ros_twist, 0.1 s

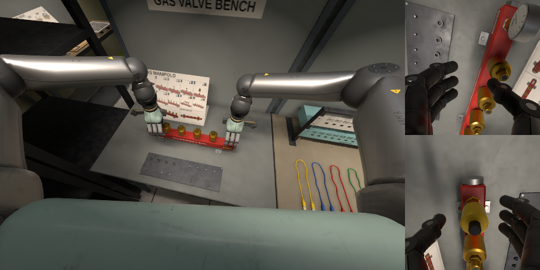R 521 -127 132, -1 1 -100, -99 12 1, 78, tips 0 -49 145, 23 47 146, 0 47 147, -23 47 147. L 523 233 180, 0 0 -100, 100 0 0, 41, tips 0 31 145, 23 -29 147, 0 -28 146, -23 -29 146. Base. Head 2 57. Camera 126 3 747, 54 2 -84, 4 -100 0

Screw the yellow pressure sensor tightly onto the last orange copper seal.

right_twist: {linear: {x: -0.002, y: 0.010, z: -0.004}, angular: {x: 0.03, y: -0.03, z: 1.86}}
right_gripper: {position: 0.063}
right_thumb: {thumb_x: 0.000, thumb_y: 0.037, thumb_z: 0.000}
right_index: {index_x: 0.000, index_y: -0.033, index_z: 0.000}
right_middle: {middle_x: 0.000, middle_y: -0.034, middle_z: 0.000}
right_ring: {ring_x: 0.000, ring_y: -0.037, ring_z: 0.000}
left_twist: {linear: {x: 0.000, y: 0.000, z: 0.000}, angular: {x: 0.00, y: 0.00, z: 0.00}}
left_gripper: {position: 0.041}
left_thumb: {thumb_x: 0.000, thumb_y: 0.000, thumb_z: 0.000}
left_index: {index_x: 0.000, index_y: 0.000, index_z: 0.000}
left_middle: {middle_x: 0.000, middle_y: 0.000, middle_z: 0.000}
left_ring: {ring_x: 0.000, ring_y: 0.000, ring_z: 0.000}
cmd_vel: {linear: {x: 0.000, y: 0.000}, angular: {z: 0.00}}
head: {pan: 0.00, tilt: 0.00}
